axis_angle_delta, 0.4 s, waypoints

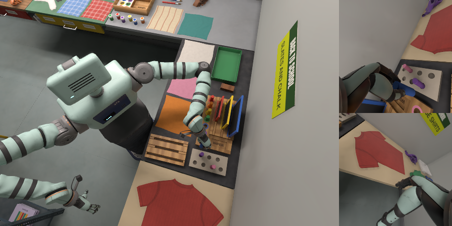R 345 -364 173, -12 0 -99, 99 0 -12, 81, tips 13 -10 103, 18 89 104, 3 90 105. L 518 239 175, 1 0 -100, -100 -8 -1, 15, tips 13 -23 105, 18 -51 105, 3 -51 105. Base. Camera 546 46 1049, -30 19 -93, 66 75 -6

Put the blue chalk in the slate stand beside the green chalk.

right position: 0.0 0.0 0.0
left position: -7.3 12.6 -1.5; rotation: 0.01 0.13 0.99 3.4; gripper: 0.1; thumb: 0.1 -1.1 -0.3; index: -0.1 0.7 -0.2; middle: 0.0 0.4 -0.1
base: 0.0 0.0 0.0
